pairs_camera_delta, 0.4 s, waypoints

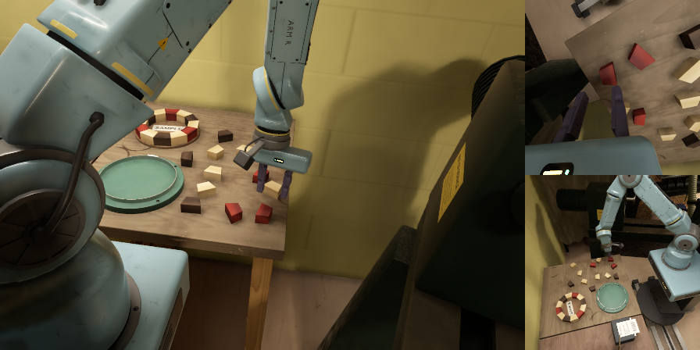R 3 21 726, -13 89 44, -95 -25 21, 36. Camera 513, 8 -81 -58

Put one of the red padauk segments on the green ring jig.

position x=-11 y=+27 z=+17 rotation rx=-0.5 ry=-0.1 rz=+0.1
